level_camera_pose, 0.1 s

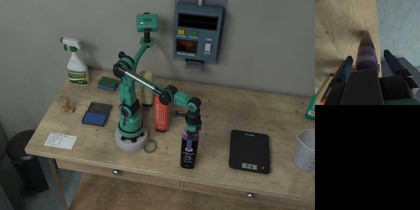R 133 1034 884, 0 100 0, -20 0 -98, 76. Camera 1215, 0 70 72, 100 0 0
R533758471500600500480500402076

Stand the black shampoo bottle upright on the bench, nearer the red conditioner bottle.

R533758471500600500480500402036
